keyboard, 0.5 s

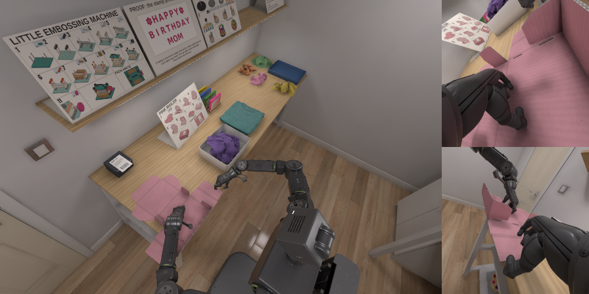R 129 1137 595, -23 90 -36, -88 -35 -31, 28, tips 12 11 91, 13 67 92, 6 37 63, -8 34 56, -18 33 50. L -83 1169 429, 0 100 0, -7 0 -100, 26, tips 12 -13 90, 13 -66 90, 6 -37 61, -8 -34 55, -18 -33 49. Base. Camera 1169, 9 77 63, 99 -12 0

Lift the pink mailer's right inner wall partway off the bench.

R> f2 L> z2
